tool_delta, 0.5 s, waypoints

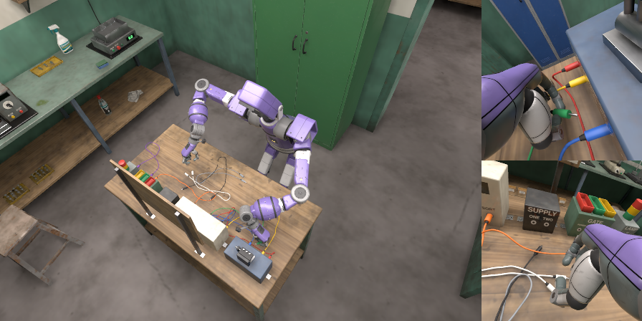R -419 1483 1068, 12 97 -21, -88 0 -48, 11, tips 17 28 106, 17 65 108, 7 44 74, -10 40 66. L -16 1575 571, -9 99 -13, -87 -2 50, 0, tips 8 -36 107, 20 -53 110, 7 -46 63, -10 -43 56. Base. Camera 2427, -6 81 58, 100 8 0

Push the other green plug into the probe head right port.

R500500500500500500499t500500500i500500500m500500500r500500500 L465495485500500500500t510481489i503518486m500500500r500500500 B500500500
